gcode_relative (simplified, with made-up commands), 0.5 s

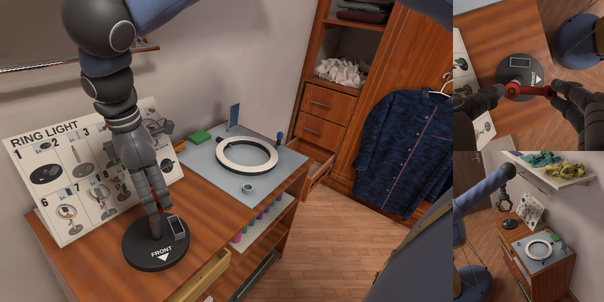R 591 202 209, -5 -17 -98, -98 22 1, 74, tips 0 -49 176, 15 46 178, -15 48 178. Base. Camera 178 380 617, 60 -57 -56, -65 -75 7

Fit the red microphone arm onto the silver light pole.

G91 G1 X0.0 Y-0.2 Z-11.7 A0.0 B0.0 C0.0 S58.7
